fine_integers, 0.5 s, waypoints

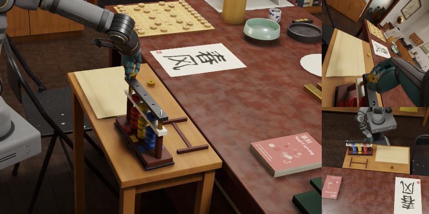R 438 -180 187, 0 0 -100, 90 43 0, 20, tips 13 23 104, 21 55 105, 6 56 105. Base. Camera -472 -1236 944, 60 60 -53, 74 -67 6
43767,-17960,18733,16771,26555,-10,1954,1285,2345,10394,2066,5477,10473,559,5641,10514,0,0,0

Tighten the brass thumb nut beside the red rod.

43991,-17968,18972,26322,17231,-33,485,1493,3903,10007,1909,4663,10321,459,4699,10219,6,18,-1
